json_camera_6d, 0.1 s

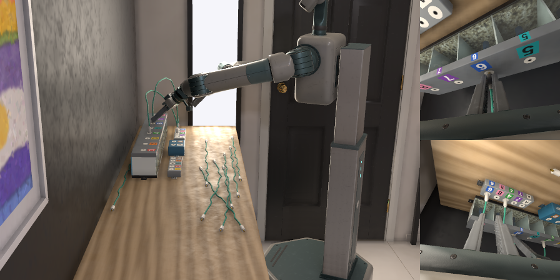R -88 -200 2919, -67 74 3, 27 28 -92, 22. L -287 -110 2732, -70 58 42, -33 27 -91, 10. Base. Camera 827, 1 -96 -29
{"right": {"position": [-0.088, -0.200, 2.919], "rotation": [0.690, 0.611, 0.387, 0.270, 0.279, -0.922], "gripper": 0.022}, "left": {"position": [-0.287, -0.110, 2.732], "rotation": [0.640, 0.768, -0.003, -0.327, 0.269, -0.906], "gripper": 0.010}, "base": [0.000, 0.000, 0.000]}

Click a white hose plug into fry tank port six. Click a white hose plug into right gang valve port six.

{"right": {"position": [-0.089, -0.200, 2.919], "rotation": [0.692, 0.610, 0.387, 0.269, 0.280, -0.922], "gripper": 0.022}, "left": {"position": [-0.286, -0.081, 2.736], "rotation": [0.680, 0.733, -0.028, -0.319, 0.261, -0.911], "gripper": 0.000}, "base": [0.000, 0.000, 0.000]}
